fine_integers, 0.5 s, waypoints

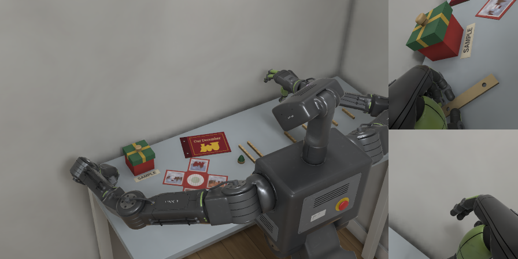R 568 -291 993, 56 -8 -82, 83 12 55, 78, tips 15 0 125, 24 93 126, 7 94 125, -10 40 66, -22 39 60. L 578 402 796, 2 -2 -100, -56 83 -3, 6, tips 18 -30 107, 18 -59 108, 6 -43 74, -10 -40 66, -21 -39 60. Base. Camera -788 829 2250, 67 -38 -64, -50 -87 0
56811,-29140,99253,17535,19278,4549,7837,1491,24,12462,2351,9332,12566,653,9390,12533,-987,4036,6638,-2156,3888,5975,57792,40156,79610,-9191,29885,-386,599,1760,-3030,10650,1841,-5931,10813,615,-4327,7407,-981,-4013,6591,-2137,-3912,5967,0,0,0

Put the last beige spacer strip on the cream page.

56908,-29123,99195,17535,19283,4546,7992,1496,-32,12460,2347,9280,12559,648,9376,12519,-990,4045,6590,-2138,3883,5981,57678,40125,79482,-9149,29833,-434,0,1759,-3461,10506,1912,-5481,10568,621,-4336,6927,-978,-4011,6108,-2030,-4017,5490,-32,28,2
